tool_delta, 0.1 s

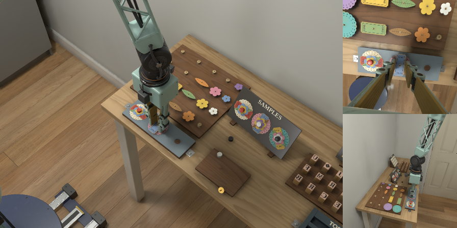R -58 1144 786, 0 100 0, 73 0 -69, 29. Base. Camera 1185, -1 81 58, 100 1 0

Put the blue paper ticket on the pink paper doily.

R500500500500500500510 B500500500
